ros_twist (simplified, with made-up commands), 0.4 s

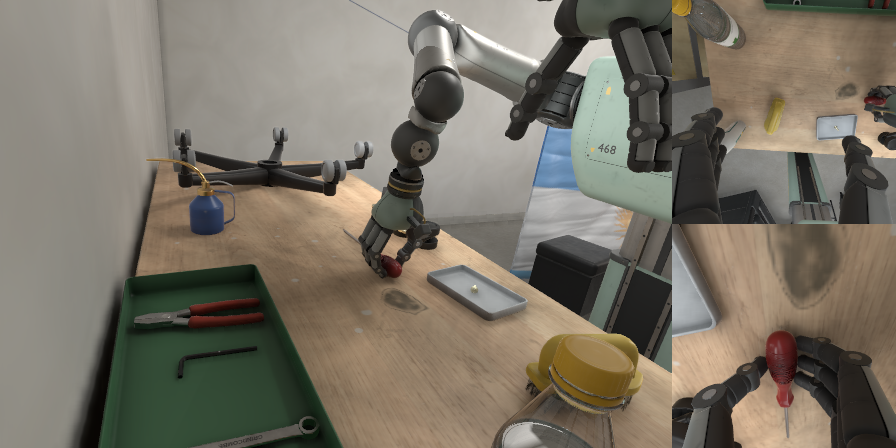R 543 -125 24, 1 -15 -99, 100 4 0, 30, tips 0 -26 145, 23 20 146, 0 22 146, -23 17 146. L 549 198 310, 0 0 -100, 0 -100 0, 126, tips 0 76 145, 23 -74 147, 0 -74 147, -23 -74 147. Camera 893 467 344, -35 -87 -35, -93 35 7

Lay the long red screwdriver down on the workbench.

right_twist: {linear: {x: 0.000, y: 0.000, z: 0.000}, angular: {x: 0.00, y: 0.00, z: 0.00}}
right_gripper: {position: 0.044}
right_thumb: {thumb_x: 0.000, thumb_y: -0.027, thumb_z: -0.001}
right_index: {index_x: 0.000, index_y: 0.030, index_z: 0.001}
right_middle: {middle_x: 0.000, middle_y: 0.025, middle_z: 0.001}
right_ring: {ring_x: 0.000, ring_y: 0.039, ring_z: 0.001}
left_twist: {linear: {x: 0.000, y: 0.000, z: 0.000}, angular: {x: 0.00, y: 0.00, z: 0.00}}
left_gripper: {position: 0.126}
left_thumb: {thumb_x: 0.000, thumb_y: 0.000, thumb_z: 0.000}
left_index: {index_x: 0.000, index_y: 0.000, index_z: 0.000}
left_middle: {middle_x: 0.000, middle_y: 0.000, middle_z: 0.000}
left_ring: {ring_x: 0.000, ring_y: 0.000, ring_z: 0.000}
